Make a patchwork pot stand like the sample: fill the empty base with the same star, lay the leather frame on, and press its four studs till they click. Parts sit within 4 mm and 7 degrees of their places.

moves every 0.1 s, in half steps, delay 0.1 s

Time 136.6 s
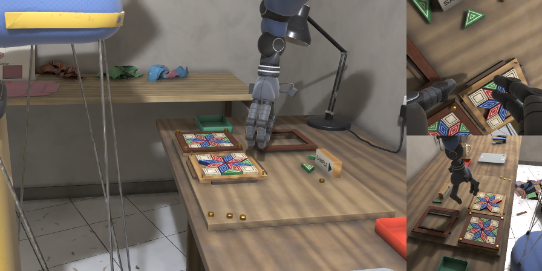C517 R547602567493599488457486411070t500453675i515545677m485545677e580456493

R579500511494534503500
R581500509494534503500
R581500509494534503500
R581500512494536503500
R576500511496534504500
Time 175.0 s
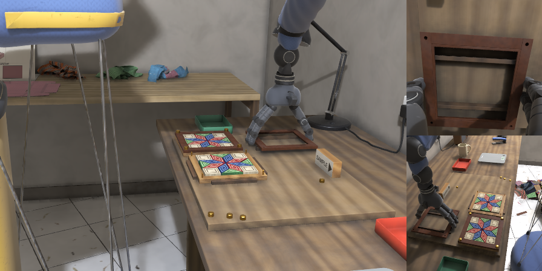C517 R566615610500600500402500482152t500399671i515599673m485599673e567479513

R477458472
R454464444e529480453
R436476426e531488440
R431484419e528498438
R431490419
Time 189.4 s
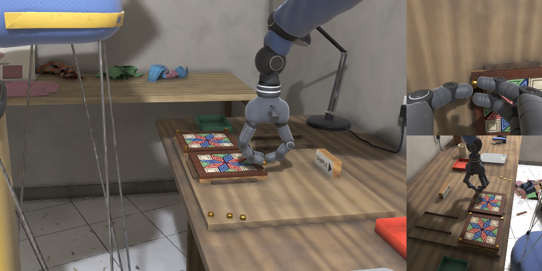C517 R543609540500600500400500497002t500486659i515514660m485508659e584476452

hold
R496498501
R496498501
hold
hold
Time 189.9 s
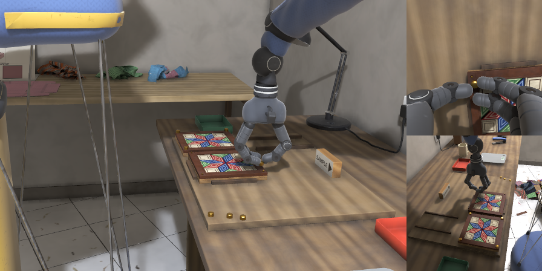C517 R542609540500600500400500497002t500486659i515514660m485508659e584477453

hold
R506506494
R510512490
R506512491
R500510497
R499508501
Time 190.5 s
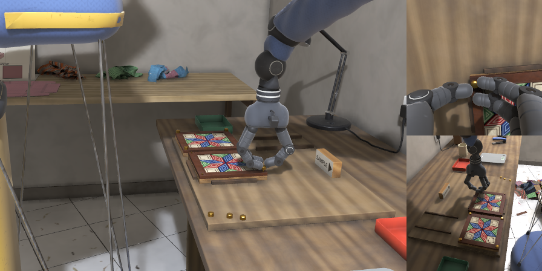C517 R543612538500600500400500497002t500486659i515514660m485508659e583478451

R499506501
hold
hold
Rt500502499i500498499
Rt500500501i500499500
Rt500498500i500501500m500502500
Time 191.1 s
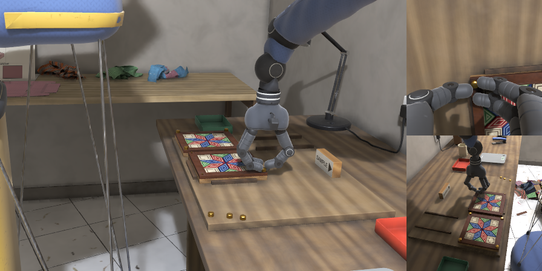C517 R543613538500600500400500496002t500486658i515514660m485508659e583479451

Rt500497500i500503500m500503500
Rt500495500i500505500m500505500
Rt500495500i500505500m500508500
Rt500497500i500502500m500507501
hold
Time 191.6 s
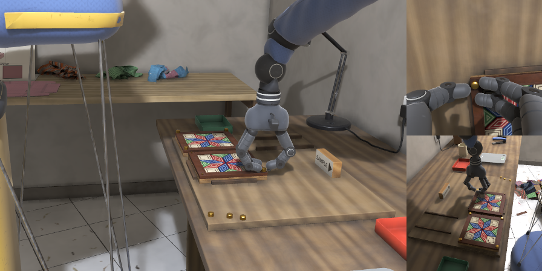C517 R543613538500600500400500497012t500481659i515518660m485513659e583479451

hold
hold
R496492501
R494480500
R487478496
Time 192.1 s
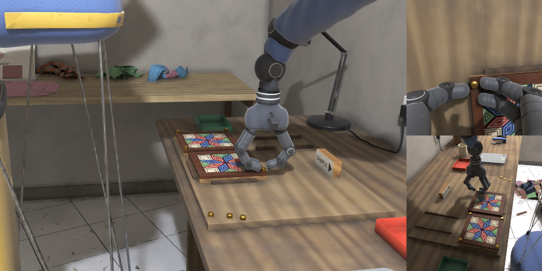C517 R543612538500600500400500497015t500480659i515519660m485518660e583479451

R477488492
R476500490
R483506494
R490510499
R496514501
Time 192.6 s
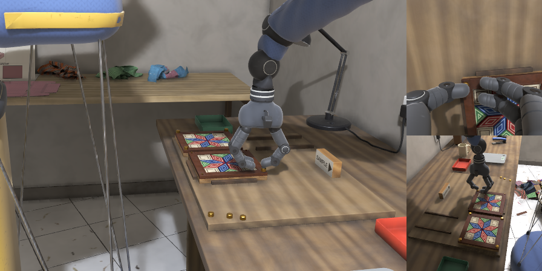C517 R539611536500600500400500497015t500480658i515519660m485518660e583479450

R497518500
R496522499
R494522500t500498504
hold
R492518500t500497507
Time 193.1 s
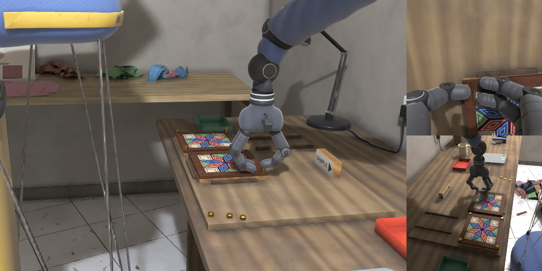C517 R540613536501600500400501497013t500482653i515519660m485518660e583480450

Rt500496508
Rt500495509
R490506499t500495510
R490488499t500494510e503490497
R487468490t500494509
R481452476
R464448448500498500500t500500498
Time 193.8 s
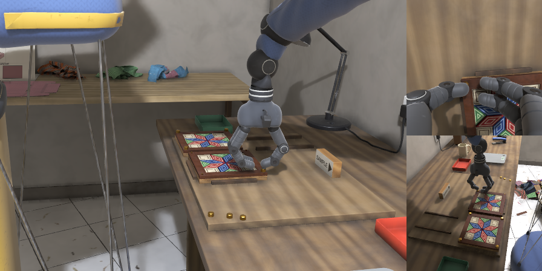C517 R538609536501600500400501497018t500478663i515519660m485518660e583477450

R444462414500496500500t500503495
R431480393499494501500t500503495e497494424
R427496386499494501500e491504418
R427508389499494501500e484520414
R428520390499494501500e478528411
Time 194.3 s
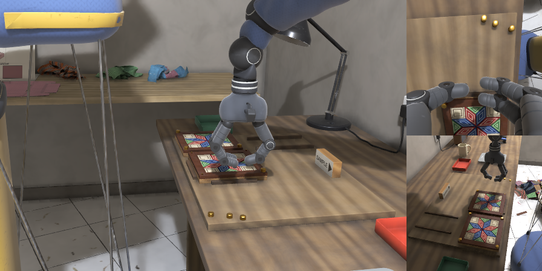C517 R524601512501600500400501493016t500480659i515519660m485518660e583474433

R433528400499494501500e475532414
R443532416e472534420
R459530440500498500500
R477524469
R490516490
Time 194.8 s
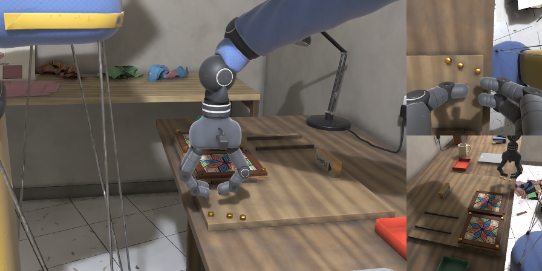C517 R508609488500600501401500489016t500480659i515519660m485518660e577483413

R496510496
R496506499
R496502499
hold
hold
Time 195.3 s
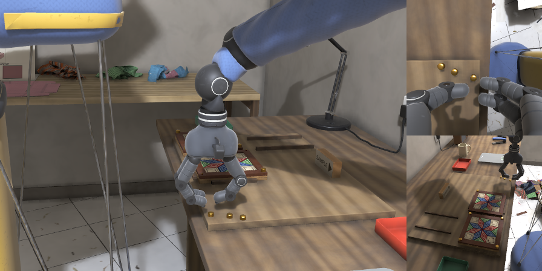C517 R507612486500600500401500488016t500480659i515519660m485518660e575486410

hold
hold
hold
R497498503
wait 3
R500514500
